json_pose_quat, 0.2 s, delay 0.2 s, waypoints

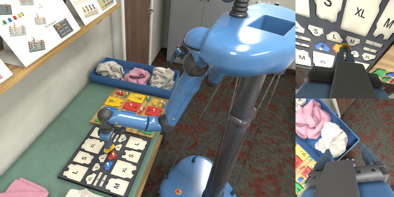R 517 -308 227, 41 -9 -91, -21 -98 0, 94. L 374 513 75, 0 0 -100, 48 -88 0, 11. Base. Camera -355 1058 1105, 51 -60 -62, -75 -66 2
{"right": {"position": [0.517, -0.308, 0.227], "rotation": [0.022, 0.971, -0.102, 0.215], "gripper": 0.094}, "left": {"position": [0.374, 0.513, 0.075], "rotation": [0.001, 0.969, 0.248, 0.001], "gripper": 0.011}, "base": [0.000, 0.000, 0.000]}

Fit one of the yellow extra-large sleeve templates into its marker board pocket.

{"right": {"rotation": [0.021, 0.973, -0.100, 0.208]}, "left": {"position": [0.345, 0.618, 0.074], "rotation": [-0.001, 0.931, 0.366, -0.002], "gripper": 0.000}}
